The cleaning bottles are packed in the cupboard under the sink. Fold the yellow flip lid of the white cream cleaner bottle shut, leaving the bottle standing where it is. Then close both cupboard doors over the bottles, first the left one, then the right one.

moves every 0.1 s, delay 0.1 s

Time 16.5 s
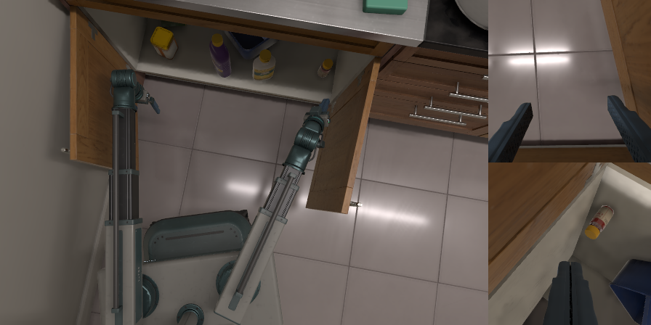C583 R573791345542559570414550510000e537754279 L401816343500599486401502512080e402754326

R499495499e499496500 L500495499e500496500
R500489500e499491501 L500490500e500491500
R500484500e500486501 L500484500e500486500
R500480499e499482501 L500480500e500482500
R500476499e499480500 L500476499e500480500
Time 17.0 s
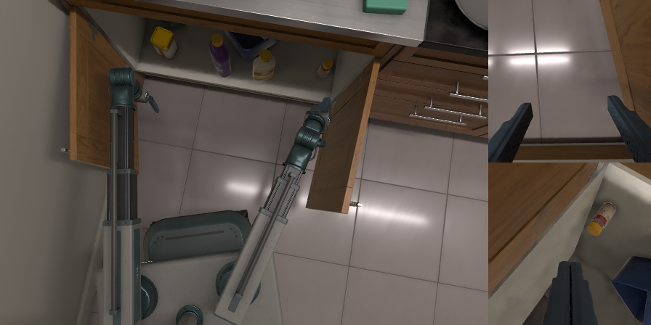C583 R573785345542559570414550510000e537748279 L401811343500599486401502512080e402748326

R500473499e499478499 L500473499e500478501
R500471500e498478499 L499471500e500478502
R500472500499500500500e498478499 L499471500e500478502
R500473499e499479500 L500470499e500479501
R500474499e499479500 L500471499e500479500
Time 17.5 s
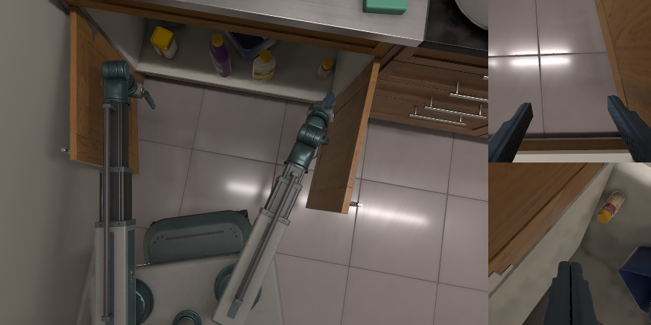C583 R573771345542557570414551510000e536736278 L401797343500599485401502512080e402736327

R500473499e499479499 L500470500e500479501
R499473500e499478500 L500470500e500478501
R499473500e499479500 L500470499e500479500
R500473499e500479500 L500470499e500479500
R500474499e500479500 L500470500e500479500
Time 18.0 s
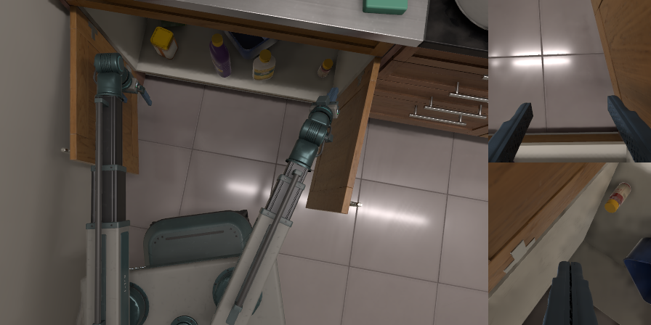C583 R573758345543557570415551511000e536723278 L401784343500599485401502512080e402723327

R500474499e500479500 L500471500e500479501
R500474500e500478500 L500471499e500478500
R500473499e499478500 L500470499e500478500
R500474499e499479500 L499471500e500479501
R500474499e499479500 L499471500e500479501
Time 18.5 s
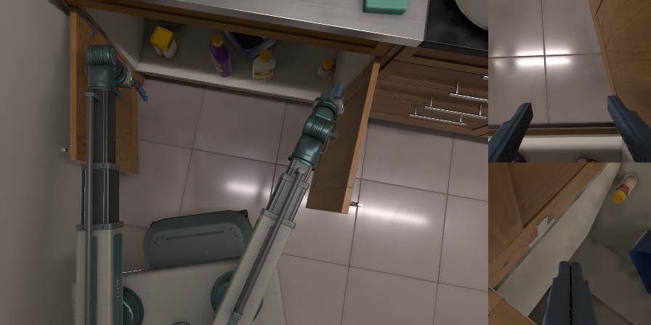C583 R573746345542557570414551510000e536711278 L401772344500599485401502512080e402711327

R500474500e500478500 L500471499e500478500
R499474500e499479500 L500471499e500479500
R499473499e499478500 L500470499e500478501
R500473499e499479499 L500471500e500479501
R500475499e500479501 L500473500e500479500
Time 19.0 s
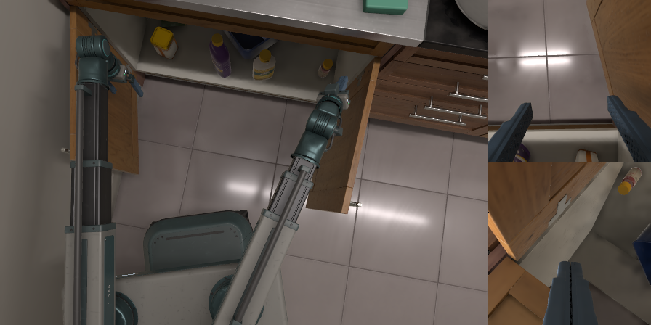C583 R573734345542557570414551510000e536698278 L401760343500599485401502512080e402698327

R500480499e501479502 L500477499e500479498
R500485499e501484502 L500482499e500484498
R500490500e500491501 L499490499e500491500
hold
hold
